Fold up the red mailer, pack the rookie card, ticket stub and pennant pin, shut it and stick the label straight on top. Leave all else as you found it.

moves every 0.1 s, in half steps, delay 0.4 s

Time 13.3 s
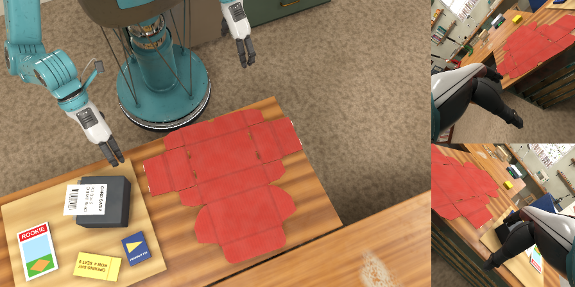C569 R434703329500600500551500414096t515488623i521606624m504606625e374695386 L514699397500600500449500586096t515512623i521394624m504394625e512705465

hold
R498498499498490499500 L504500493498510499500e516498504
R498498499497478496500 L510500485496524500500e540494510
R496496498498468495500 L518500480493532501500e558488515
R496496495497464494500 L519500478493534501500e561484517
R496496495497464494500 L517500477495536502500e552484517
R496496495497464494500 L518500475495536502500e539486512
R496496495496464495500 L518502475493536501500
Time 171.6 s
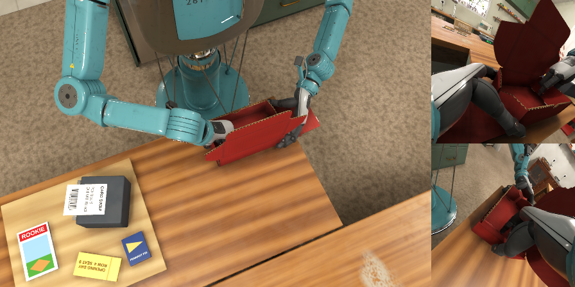C569 R501725336489599496593512535020t515522625i515571625m506543576e420685352 L541728351413537468467503594096t515524617i522383619m505391625e596699457

hold
Lt498498500
Ri499500500
hold
hold
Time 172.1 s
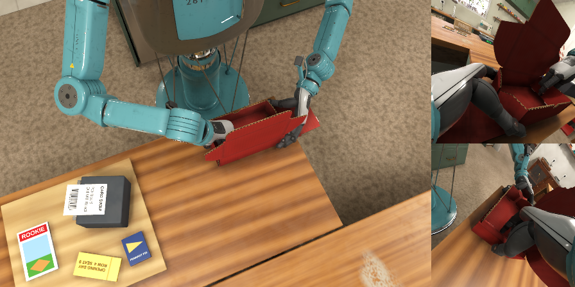C569 R501725336489599496593512535020t515522625i515571625m506543575e420685352 L540728351413537468467503594096t516524616i522383619m505391625e596699457

R496500499501500498500t500506500
R494498498501500496500i501500500
R492498499502500494500t500506500
R492496499502500494500t500501500i501497500
R492496497502500494500t501512497i502485497m500500498
R492498497502500494500t501516495i502481495m500500497
Rt501510497i501489497m500500497
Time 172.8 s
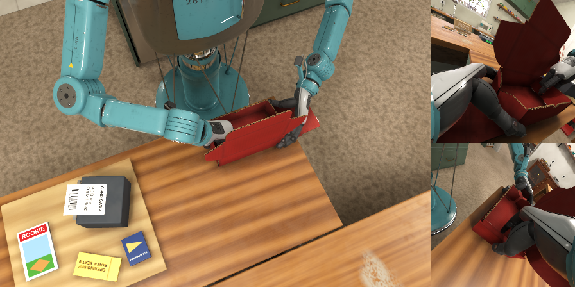C569 R500724336491600496593510535017t515526625i515572626m506543575e418685352 L540728351413537468467503594096t516524616i522383619m505391625e596699457

R496500499t501512496i501492498m500500497
Rt501513496m500500497
Rt501514496i500493498m500500497
Rt501515496i500491498m500500497
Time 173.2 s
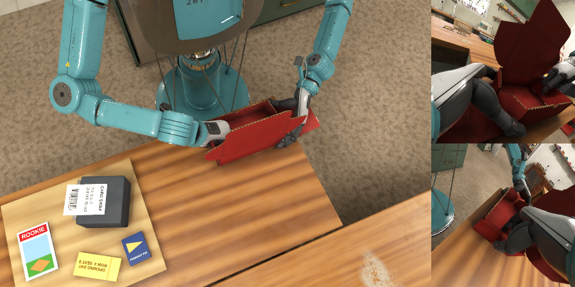C569 R499724336495600498593505536006t515532624i516562624m506544573e416686353 L540728351413537469467503594096t516524616i522383619m505391625e596699457

Rt501516495i501490497
Rt502517495i502489497m500499498
Rt502518494i502489497
Rt502519493i502489496m500499499
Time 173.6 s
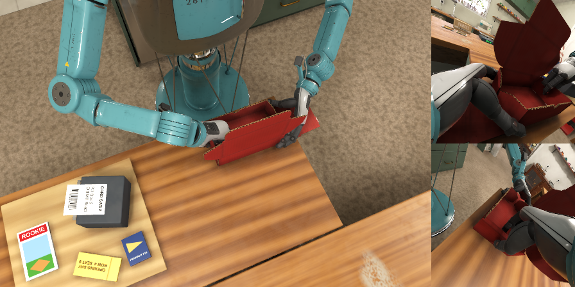C569 R499724336495600498593506536005t516533623i516561624m506546571e416686353 L540728351413537469467503595096t516524616i522383619m505391625e596699457

Rt502521492i502489496m500499499
Rt502522491i502489495m500499499
R502502501t502523491i502488495m500499499
Ri502487495m500499499
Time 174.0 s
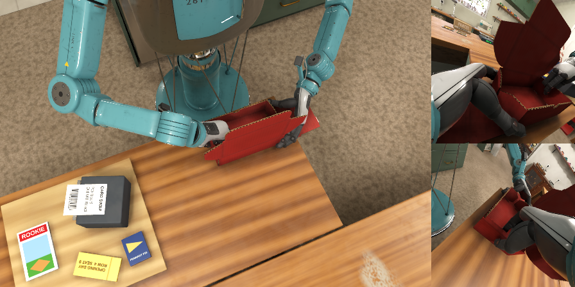C569 R499724336495600497593506536001t516535623i517556623m506546568e416685353 L540728351413538469467503595096t516524616i522383619m505391625e596699457

Rt502524490i501486494m500499498
Rt502524489i501484493
Rt502525489i502483492
Rt503525488i503482492m500500499
R504504501t503523490i503484493m500500499
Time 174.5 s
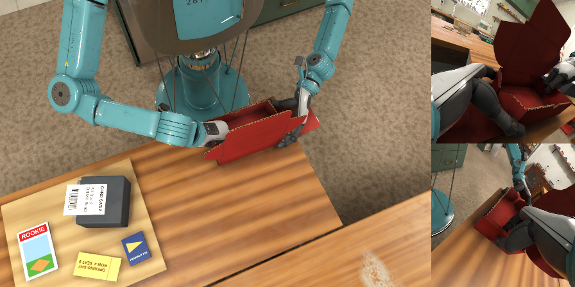C569 R499724336495600497593506535000t516538623i518556623m506545566e415685353 L541728351413538469467503595096t516524616i522383619m505391625e596699457

R504508501501500498500t503519492i503487495m500500498
R502512501t502517493i502490496
R502516501t502515494i501492497
R501520503t501514495i500493498
R501524503503500499500t501513495i500494498
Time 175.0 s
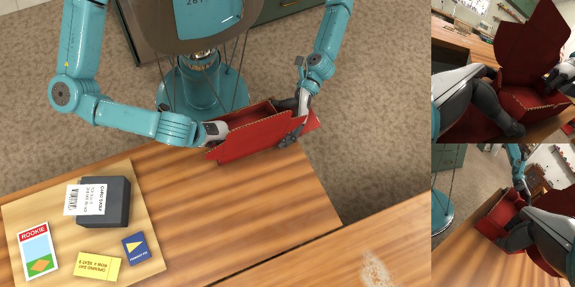C569 R499724336496600498593505535000t516538623i516556623m507545564e415686353 L541728351413538469467503594096t516524616i522383619m505391625e596699457

R501528503t501512496i501493497
R501532503t501512497i501493498
R499532502t501512496i501494498
Rt501513496i501496499
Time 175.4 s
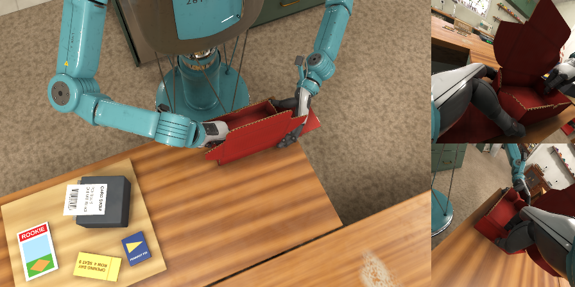C569 R499725336497600498593503535000t516537623i516555623m507545562e415686354 L541728351413538469467503594096t515524616i522383619m505391625e596699457

R497528501t501513496
hold
hold
R497530501
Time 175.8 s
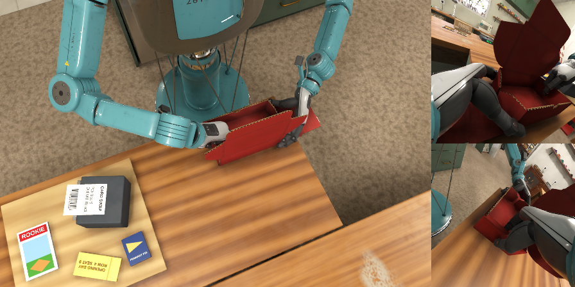C569 R499725336498600498594503535000t516534624i517554623m507546560e415686354 L541728351413538469467503594096t515524616i522383619m505391625e596699457

R497534501
R497536501
R496538501
R496538501
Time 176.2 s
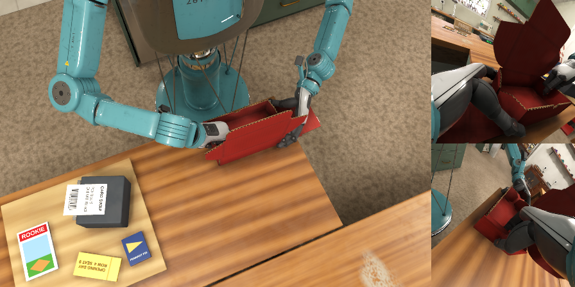C569 R499725336498600497594503535000t516534624i517554623m507545559e415687354 L541728351413538469467503594096t515524616i522383619m505391625e596699457

hold
hold
hold
hold
R501502496500500500500
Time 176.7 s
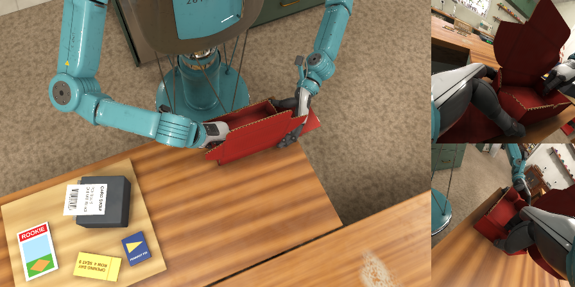C569 R500726336498600497593503535001t516533624i517553622m507545559e415687354 L541728351413537469467503594096t515524616i521383619m505391625e596699457

hold
Rt500513496
Rt500512496
hold
R500500500500500500500
hold
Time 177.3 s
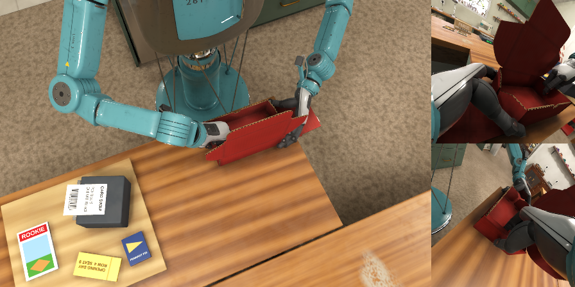C569 R500725335497600496593504535000t516534624i517554623m507545560e415686354 L541728351413538468467503594096t516524616i522383619m505391625e596699457

Rt500513496i500494498
hold
R500500500
hold
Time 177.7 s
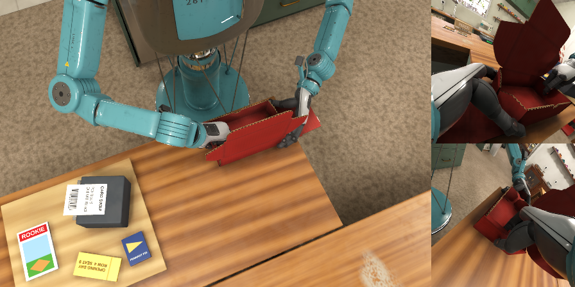C569 R500725335497600496593504535000t516535624i517554623m507545561e415686354 L541728351413538468467503594096t516524616i522383619m505391625e596699457

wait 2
Rt500511497i501494498
Rt500505499i500497499m500500501
Rt500499500i500501500
hold
Rt500499500i500502500
Rt500499500i500502500
Rt500497499i500504500m500500499
Rt500489499i499513501m500499505
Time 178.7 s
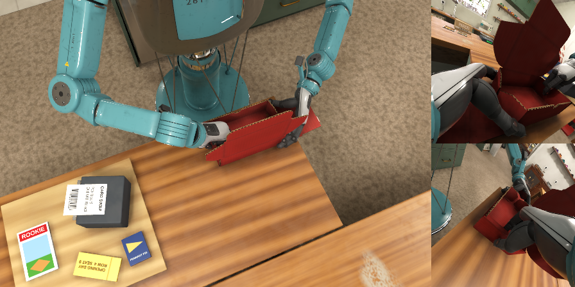C569 R500725335497600496593504535003t516533625i516556624m507545562e415686354 L541728351413537468467503594096t516524616i522383619m505391625e596699457

Ri499516501
Rt500493500i499515501m500499509
Ri499509500
Ri500500501
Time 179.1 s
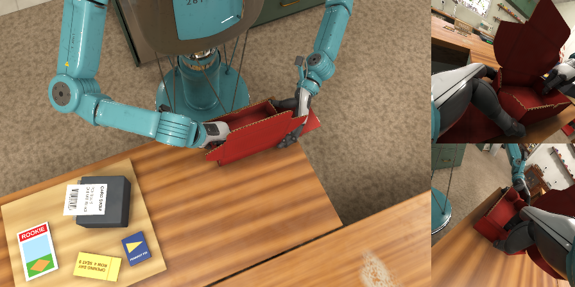C569 R500725335498600496593504535009t516529624i516562624m507545562e415686354 L541728351413537468467503594096t516524616i522383619m505391625e596699457

Ri500496500m499499509
Ri500495500m499499510
Rm499500510
R497520501502500505500i500498500m500502509
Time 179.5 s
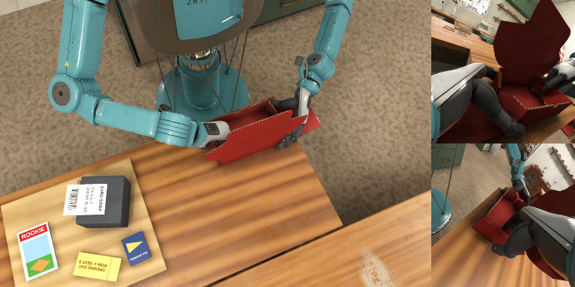C569 R500724335498600496593504535023t516522624i515576625m507544568e415686354 L541728351413537468467503594096t516524616i522383619m505391625e596699457

R496534505504500508500m500503507
R498526506504500508500m500501504
R501508504502500507500m500501504
R503498503499500508500m500501503
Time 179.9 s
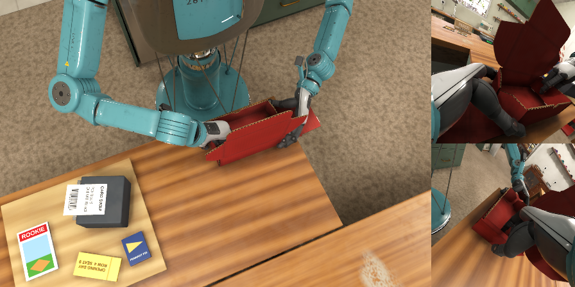C569 R500725336497600496593504536021t516522624i515572625m506543577e416686353 L541728351413537468467503594096t516524616i522383619m505391625e596699457

R504488501497502508500m500501502
R504488501498500506500m500500498
Rm500499497
Rm500499496
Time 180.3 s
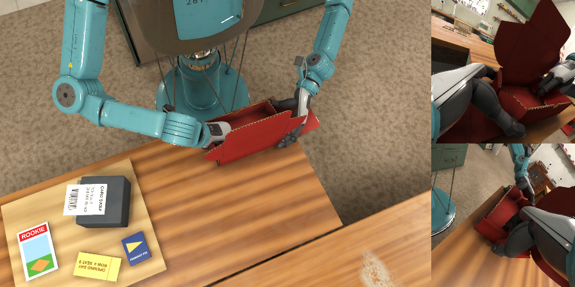C569 R500727336491599496593510535022t516522624i515572625m506545581e418686353 L540728351413537468467503594096t516524616i522383619m505391625e596699457

Ri500499500
Rm500499498
Rm500499498 Lt497496502m500505501
Ri500499500 Lt497493503i499512505m500506501
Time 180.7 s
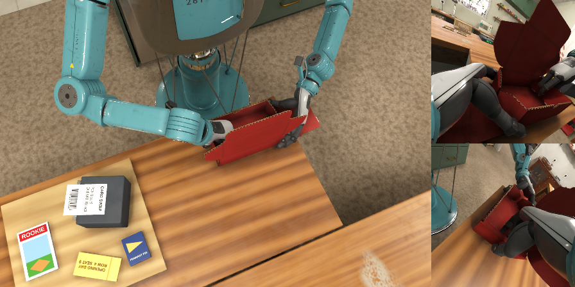C569 R501725337489599496593512535021t516522624i515572625m506545578e419686352 L540728351413537468467503594096t516524616i522383619m505391625e596699457

Rm500499498 Lt497490504i499514505m500507501
Lt497491503i499513505
Ri500499500 Lt497492503i499510504
hold
hold
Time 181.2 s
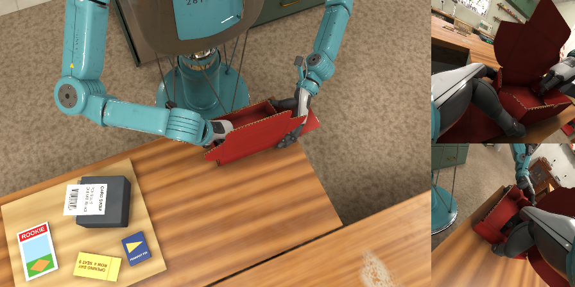C569 R501725337489599496593512535021t516522624i515572625m506544575e419686352 L541728351413537469467503594096t515523617i522384620m505391625e596699457

R498498499501502498500t500503500 Lt497493502i500508504m500506501
R494496498502502494500t500504500
R492496497502500494500
R494496498502500494500t500503500 Lt497495502i499511505m500505501
R494496498502500494500t500503501 Lt497496501m500504501
R494498498502500494500 Lt498497501
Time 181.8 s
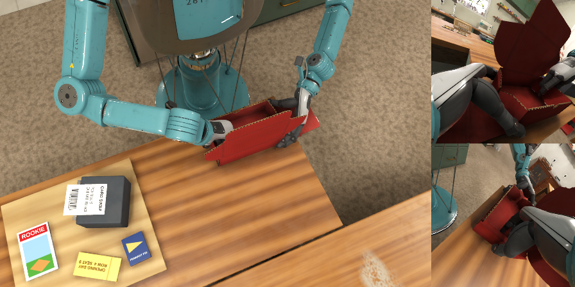C569 R500725337490599496593511535019t516523624i515571626m506543574e418686352 L541728351413537469467503594096t515523617i522383619m505392625e596699457

R496498499501500496500t499504500i500499500 Lt498497501m499503501
Rt499505500 Lt499498500i499510504
R498500499t500505500
Rt500505499i500494499 Lt499498500
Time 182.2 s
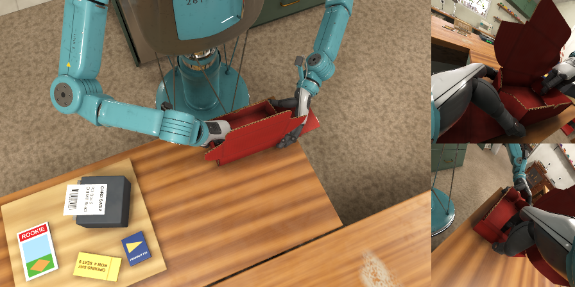C569 R499724336494600498593506535015t516527625i515572626m506543574e416686353 L541728351413537469467503594096t515523617i522383619m505392625e596699457

Rt501516494i502481495m500500497 Lt497496501m500505500
Rt503527489i504471490 Lt497493503i499510504m500506501
Rt504530486i505472489 Lt496491504i499511505m500507501
Rt504532485i503481492m500500497
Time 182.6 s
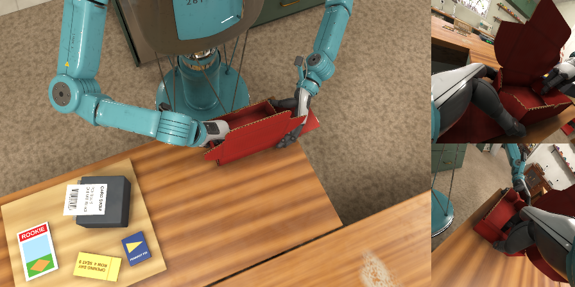C569 R499724336495600498594505535012t515530625i515572626m506544574e416686353 L540728351413538469467503594096t516523617i522385620m505391625e596699457

Rt504533485i500490496m500500497 Lt497491503i499510504
Rt503528488 Lt497493502i499510504m500504500
R500502500t503523491i500496499m500500497 Lt497494502i499509504
R500508500t503519493i500498500 Lt498496501i499508503m500504500
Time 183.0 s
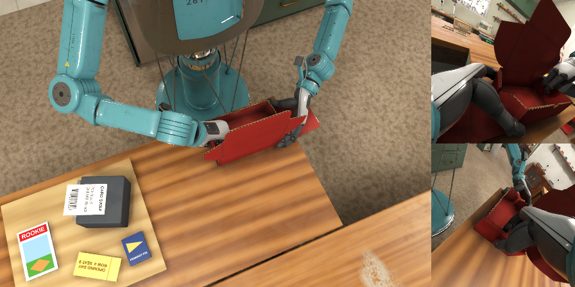C569 R499724336494600497593506535000t516534623i521552621m506546573e416686353 L541728351413538469467503595096t515524617i522384620m505392625e596699457

R500512500501500496500t503517494i499500500m500499497
R500516500t503515495i499501501m500499497 Lt498497501m499504501
R500520500t503514495i499502501m500500497 Lt498497501
R500524500503502497500t503513496i500502501 Lt497495502i499508504m500506501
